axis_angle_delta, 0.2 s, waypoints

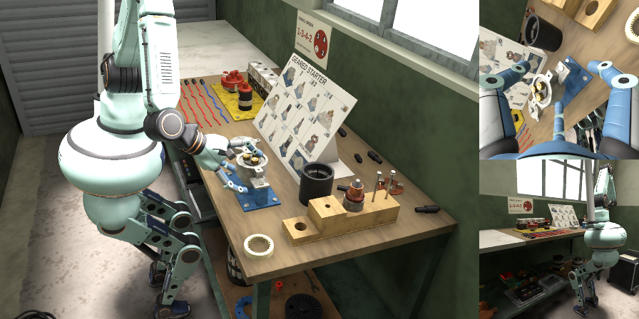R 217 -400 916, 76 2 -65, -65 0 -76, 99, tips 0 -58 147, 50 29 147, -49 29 147. Base. Camera -45 -1213 1509, 25 80 -55, 96 -29 0

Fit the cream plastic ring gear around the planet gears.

position: -0.9 -3.7 -1.2; rotation: -0.09 -0.01 -1.00 7.5; gripper: 10.0; thumb: 0.0 0.0 0.0; index: 0.0 0.0 0.0; middle: -0.1 0.0 0.0
base: 0.0 0.0 0.0
